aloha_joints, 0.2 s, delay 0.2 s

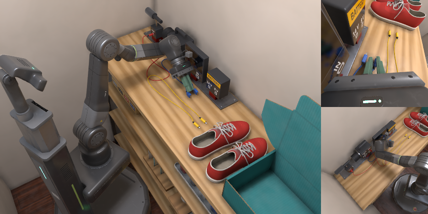R joints 10 28 87 -47 82 94, 470 -277 40, -27 -69 -68, -96 10 28, 10. Torso joints 249. Camera -485 -848 1110, 54 42 -73, 59 -81 -3
[0.167, 0.484, 1.513, -0.815, 1.425, 1.632, 0.09, 0.249]

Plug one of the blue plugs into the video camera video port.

[0.166, 0.477, 1.547, -0.818, 1.407, 1.652, 0.09, 0.249]
